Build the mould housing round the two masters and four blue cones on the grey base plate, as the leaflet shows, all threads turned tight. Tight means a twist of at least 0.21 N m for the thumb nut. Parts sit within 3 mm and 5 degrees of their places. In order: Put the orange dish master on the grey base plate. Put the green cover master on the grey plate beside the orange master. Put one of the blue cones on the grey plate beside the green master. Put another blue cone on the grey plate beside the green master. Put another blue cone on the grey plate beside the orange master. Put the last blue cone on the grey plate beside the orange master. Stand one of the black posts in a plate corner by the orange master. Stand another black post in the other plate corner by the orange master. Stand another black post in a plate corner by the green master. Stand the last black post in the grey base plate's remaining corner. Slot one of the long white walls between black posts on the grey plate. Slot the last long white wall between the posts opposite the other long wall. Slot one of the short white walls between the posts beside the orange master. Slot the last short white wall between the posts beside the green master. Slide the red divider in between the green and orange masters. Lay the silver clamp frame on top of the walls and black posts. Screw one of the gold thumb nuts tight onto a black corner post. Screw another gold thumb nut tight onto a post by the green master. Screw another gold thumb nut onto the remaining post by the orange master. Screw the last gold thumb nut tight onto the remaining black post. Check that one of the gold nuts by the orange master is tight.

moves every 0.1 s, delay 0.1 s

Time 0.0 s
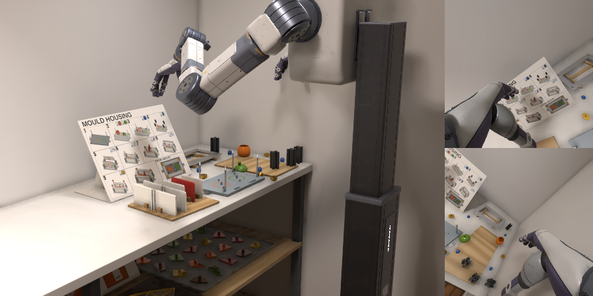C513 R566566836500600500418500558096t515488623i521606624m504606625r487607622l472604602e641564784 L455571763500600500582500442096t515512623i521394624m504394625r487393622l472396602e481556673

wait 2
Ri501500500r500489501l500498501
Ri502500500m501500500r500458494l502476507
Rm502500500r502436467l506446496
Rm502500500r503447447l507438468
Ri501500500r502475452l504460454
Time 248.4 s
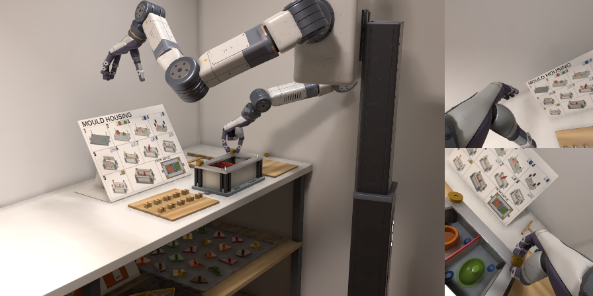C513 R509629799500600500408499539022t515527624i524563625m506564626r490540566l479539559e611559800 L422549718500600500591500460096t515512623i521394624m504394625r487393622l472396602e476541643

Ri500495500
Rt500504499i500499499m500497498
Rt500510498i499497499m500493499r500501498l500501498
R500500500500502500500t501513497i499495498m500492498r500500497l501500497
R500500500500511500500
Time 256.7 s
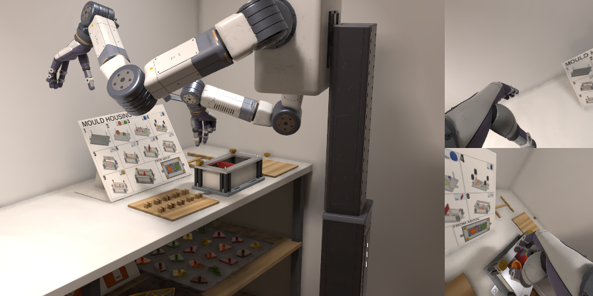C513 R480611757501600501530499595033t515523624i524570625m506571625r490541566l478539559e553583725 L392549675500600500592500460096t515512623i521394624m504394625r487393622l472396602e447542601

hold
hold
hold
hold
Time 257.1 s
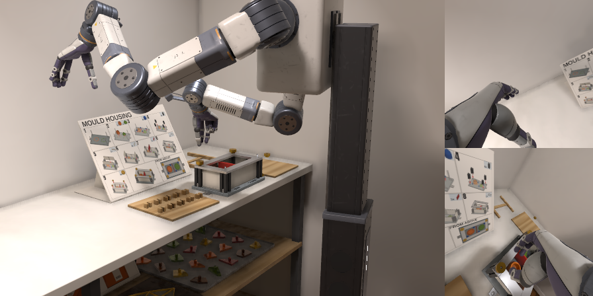C513 R480611758500600500530500595033t515523624i524570625m506571625r490541566l478539559e553583725 L393549676500600500592500460096t515512623i521394624m504394625r487393622l472396602e447542601

hold
hold
hold
hold
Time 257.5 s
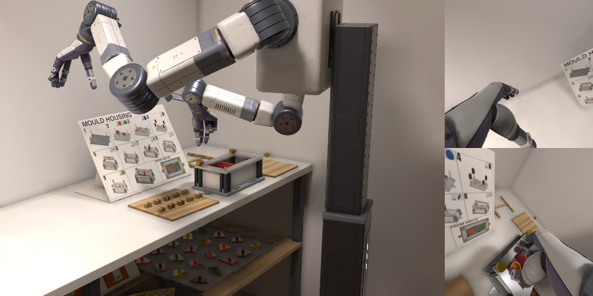C513 R480611758500600500530500595033t515523624i524570625m506571625r490541566l478539559e553583725 L393549677500600500592500460096t515512623i521394624m504394625r487393622l472396602e447542601

Re498503490
Re496505480
Re494506473
Re494505477
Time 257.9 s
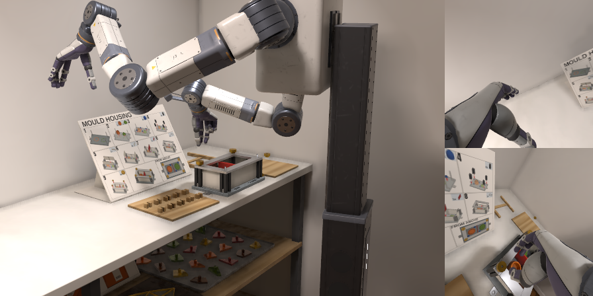C513 R480611758500600500530500595033t515523624i524570625m506571625r490541566l478539559e552584718 L393549676500600500592500460096t515512623i521394624m504394625r487393622l472396602e447541601

hold
hold
hold
R511502507500495503500t500497500i500503500m501503500
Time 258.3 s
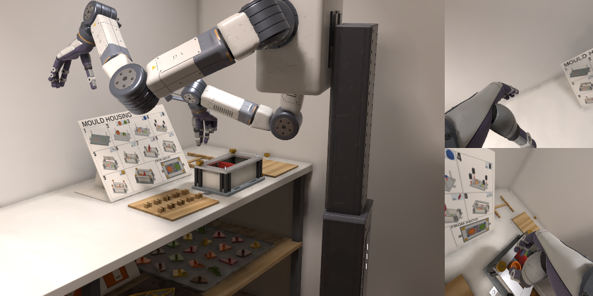C513 R480611758500600500530500595033t515523624i524570625m506571625r490541566l478539559e551585715 L393549676500600500592500460096t515512623i521394624m504394625r487393622l472396602e447542601

R523503514499488507500
R539505523499481511500
R548506528498476514500
R554507532498473516500
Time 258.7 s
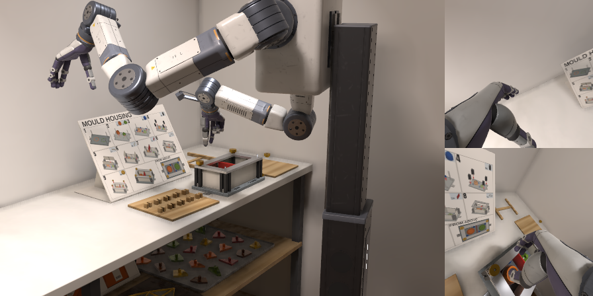C513 R491613765490599498511503599038t515520624i524573625m507573625r490541566l478539559e576584719 L393549676500600500592500460096t515512623i521394624m504394625r487393622l472396602e447542601

R554507533498472517500e600460518
R554507533499471517500
R552506532499472517500
R542504527499478514500
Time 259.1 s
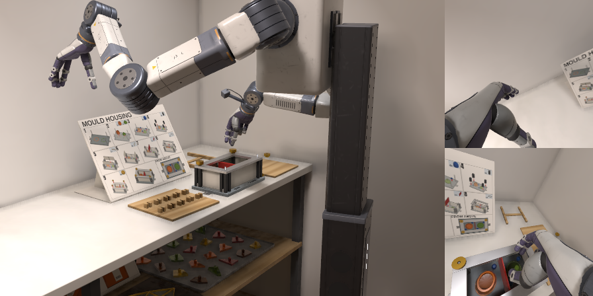C513 R512616777471595487469504595038t515520624i524573625m507574625r490541566l478539559e614564728 L393549676500600500591500460096t515512623i521394624m504394625r487393622l472396602e447542601

R532503521499484511500
R525503517499487508500
R524504516499488508500
R521504517500491506500e494428560
